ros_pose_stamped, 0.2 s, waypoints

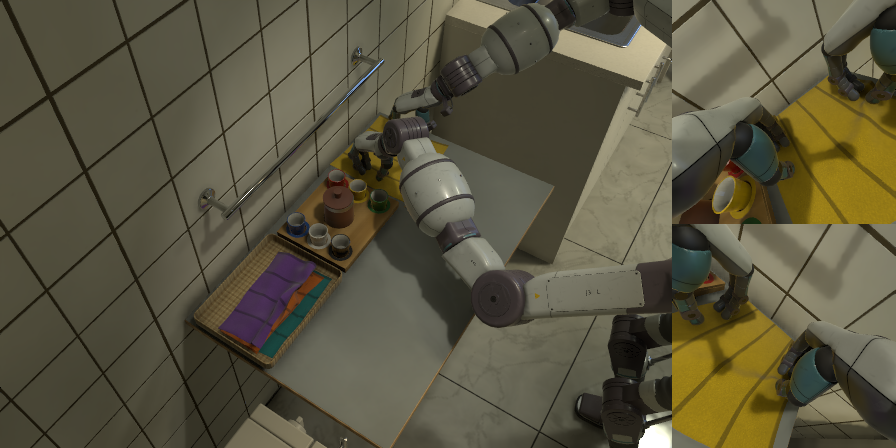R 815 -327 19, 0 0 -100, 100 -6 0, 11, tips 22 45 151, 29 74 153, 6 79 153. L 865 -156 21, 1 -1 -100, -91 40 -1, 28, tips 22 -35 153, 30 -83 155, 6 -82 154. Base. Camera 507 987 1278, 24 -58 -78, -94 -35 -2
right_pose: {position: {x: 0.8151, y: -0.3269, z: 0.0193}, orientation: {x: 0.729, y: 0.684, z: 0.001, w: 0.001}}
right_gripper: {position: 0.0106}
right_thumb: {thumb_x: 0.0224, thumb_y: 0.0455, thumb_z: 0.1509}
right_index: {index_x: 0.0293, index_y: 0.0740, index_z: 0.1529}
right_middle: {middle_x: 0.0060, middle_y: 0.0789, middle_z: 0.1532}
left_pose: {position: {x: 0.8653, y: -0.1558, z: 0.0206}, orientation: {x: -0.546, y: 0.838, z: -0.004, w: 0.000}}
left_gripper: {position: 0.0275}
left_thumb: {thumb_x: 0.0216, thumb_y: -0.0346, thumb_z: 0.1530}
left_index: {index_x: 0.0299, index_y: -0.0825, index_z: 0.1546}
left_middle: {middle_x: 0.0058, middle_y: -0.0825, middle_z: 0.1544}
base: {forward: 0.0000, left: 0.0000, turn_left: 0.000}

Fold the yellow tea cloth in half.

right_pose: {position: {x: 0.8151, y: -0.3269, z: 0.0163}, orientation: {x: 0.729, y: 0.684, z: 0.000, w: 0.001}}
right_gripper: {position: 0.0165}
right_thumb: {thumb_x: 0.0214, thumb_y: 0.0395, thumb_z: 0.1529}
right_index: {index_x: 0.0293, index_y: 0.0780, index_z: 0.1539}
right_middle: {middle_x: 0.0060, middle_y: 0.0799, middle_z: 0.1542}
left_pose: {position: {x: 0.8651, y: -0.1557, z: 0.0176}, orientation: {x: -0.546, y: 0.838, z: 0.001, w: -0.002}}
left_gripper: {position: 0.0265}
left_thumb: {thumb_x: 0.0216, thumb_y: -0.0356, thumb_z: 0.1530}
left_index: {index_x: 0.0299, index_y: -0.0812, index_z: 0.1547}
left_middle: {middle_x: 0.0058, middle_y: -0.0815, middle_z: 0.1544}
base: {forward: 0.0000, left: -0.0001, turn_left: 0.000}
